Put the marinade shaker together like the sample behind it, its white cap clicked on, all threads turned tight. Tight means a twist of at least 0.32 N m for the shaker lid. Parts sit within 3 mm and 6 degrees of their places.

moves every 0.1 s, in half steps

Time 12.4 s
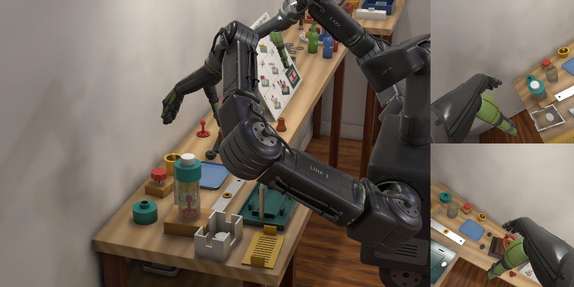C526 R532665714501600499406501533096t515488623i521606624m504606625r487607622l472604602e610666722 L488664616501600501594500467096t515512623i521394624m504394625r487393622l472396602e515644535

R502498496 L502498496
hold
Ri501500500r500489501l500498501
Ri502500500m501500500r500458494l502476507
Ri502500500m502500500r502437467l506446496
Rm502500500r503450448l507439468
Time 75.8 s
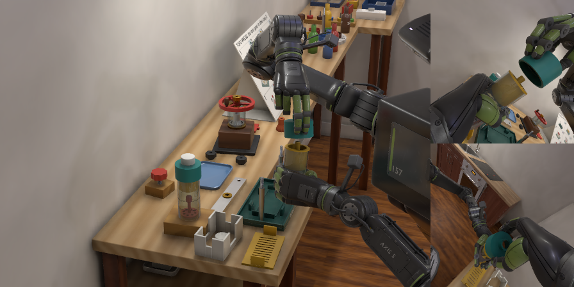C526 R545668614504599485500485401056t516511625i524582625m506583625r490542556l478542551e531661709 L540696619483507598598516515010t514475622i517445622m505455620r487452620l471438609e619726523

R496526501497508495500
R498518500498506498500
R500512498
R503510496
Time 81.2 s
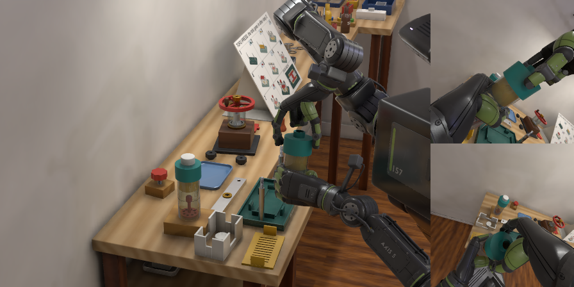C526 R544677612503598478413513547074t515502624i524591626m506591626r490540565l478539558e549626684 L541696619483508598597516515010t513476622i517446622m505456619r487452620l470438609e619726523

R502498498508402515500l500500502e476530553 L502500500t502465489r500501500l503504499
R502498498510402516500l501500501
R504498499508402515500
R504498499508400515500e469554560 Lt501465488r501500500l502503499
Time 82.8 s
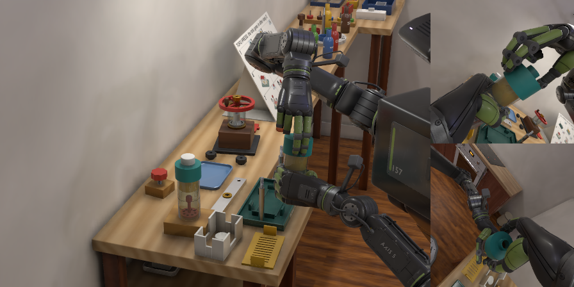C526 R545677611494600497495496400074t515502624i524591626m506591626r490541566l479539559e533656707 L541696619483508598597516515010t513476622i517446622m505456619r487451620l471438608e619726523

Rt500506500i500496500m500495500
hold
Rt500505500i500496500m500495500
Rt500505500i500496500m500495500
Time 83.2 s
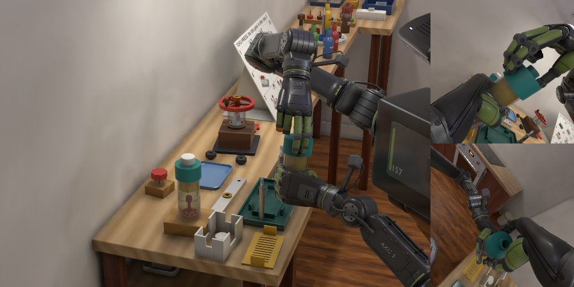C526 R545677611494600497495496400063t515508624i524586626m506585626r490541566l479539559e533656707 L541696619483508598597516515010t513476622i517446622m505456619r487451620l471438608e619726523

Rt500505500i500496500m500495500
Rt499500500i500496500m500499500
Rt500501500i500501500
Rt501518499i499493500m500491498r500500499l500500499
Rt502536494i499484499m500483496r500500497l500500497 Lt502465489i503516495l500503500
Rt504547487i498477496m499476493
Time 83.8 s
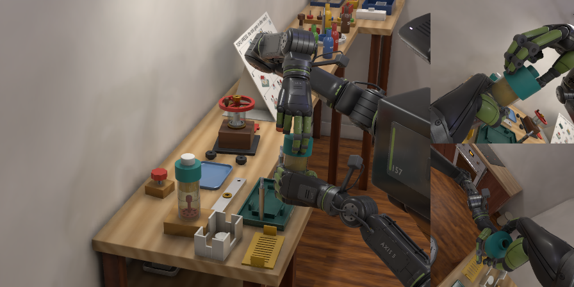C526 R545677611494600497495496400058t515510624i524584626m506584625r490541565l479539558e533656707 L540696619483508598597516515010t514476622i519445623m505456619r487451621l471438608e619726523

R504498501500504500500r500500497l501500497 Li501515495
R502498500498522498500t504546486i498476496m500475493r500500497l501501498 Lt501464488i498511497m500500501
R500500500497542493500l501501498e513480506
R500500500496568489500r500500497l500500498 Li499513495l500504499
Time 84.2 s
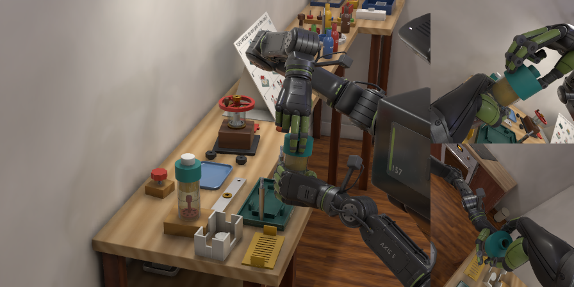C526 R545677612496600496479496402057t515511625i525583626m506583625r491541561l479540555e534653708 L540696619484508598598516515012t515476622i522443624m505456620r487451621l472437609e619726523

R500500500494588487500
R500500500492598487500r499500497l500500498e525444479
R500500500492600485500 Lm500501499l499503500
R502500502492602485500
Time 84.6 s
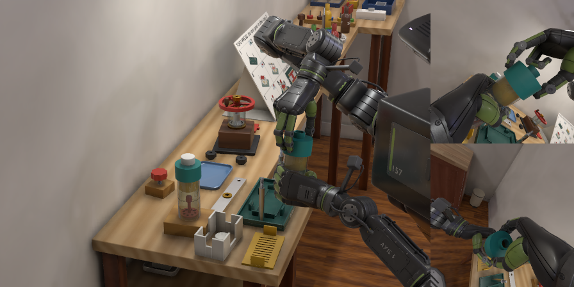C526 R544677612502600492422497438057t515511625i525583626m507583625r490540558l479540552e539643704 L540696619484507598598516515010t515475622i522444623m505456620r487450621l472438608e619726523

R502500502492602485500r500501498l500501499e528438446
R502500502492600485500
R502500502492600485500
R502500502492600485500e529456438
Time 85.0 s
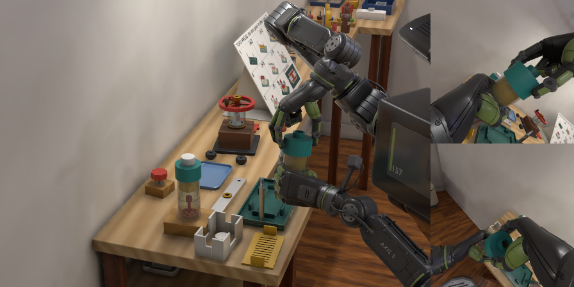C526 R544677612504598483400506507057t515511625i525583626m507583625r490541557l478541551e545631692 L540696619484507598598516515010t515475622i522444623m505456620r487450621l472437609e619726523

R502500502492600483500m499476494r500502499l500501499
R504500503492600483500e526470445
R504500501492600483500
R504500501492600485500 Lm500501499r501502499l501504499
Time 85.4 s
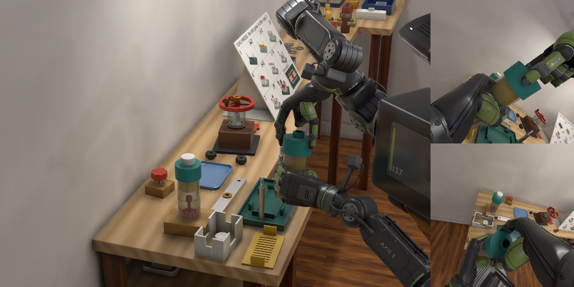C526 R544677612500597476433518572057t515511625i525583626m506583625r490543556l478542551e551624680 L541696619484508598598516515010t516475622i522444623m505456620r487450621l472437609e619726523

R504500501492600483500e513490464
R504500501490600482500t506547486i497477496
R504500501490596484500 Lr501504498
R504500501494580487500
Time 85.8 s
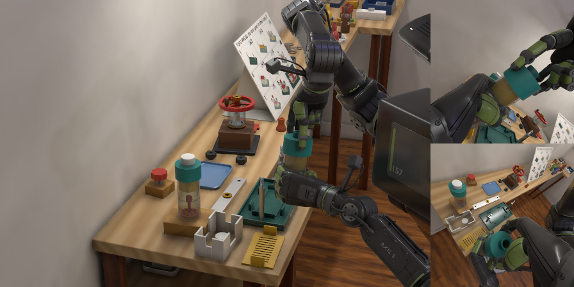C526 R545677612491596473500527596057t514511625i525583626m506583625r490543556l478542551e553622674 L541696619484508598598516515010t516475622i522444623m505456619r488451620l472438608e619726523

R504500501496558489500
R504500501497532493500e500500498
R502500500t507546485
R502500500498500498500
